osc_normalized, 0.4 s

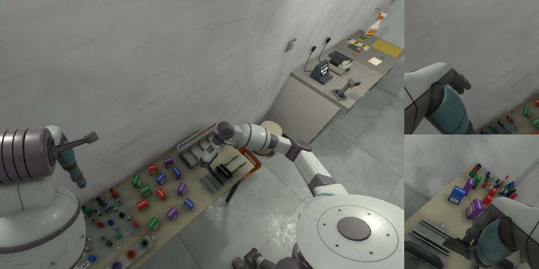R 645 -109 117, 0 1 -100, -3 100 1, 2, tips 21 46 153, 34 67 155, 10 69 154. L 681 423 685, 0 0 -100, -100 0 0, 119, tips 21 14 152, 30 -130 154, 6 -130 154. Base. Camera 280 344 1197, 41 -42 -81, -63 -77 8

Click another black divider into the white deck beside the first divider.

[0.563, -0.054, -0.016, -0.008, 0.003, 0.003, 1.00, 0.000, 0.000, 0.000, 0.000, 0.000, 0.000, 0.000, 0.000, 0.000, 0.000, 0.000, 0.000, 0.000, 0.000, 0.000, -1.00, 0.000, 0.000, 0.000, 0.000, 0.000, 0.000, 0.000, 0.000, 0.000, 0.000, 0.000, 0.000]
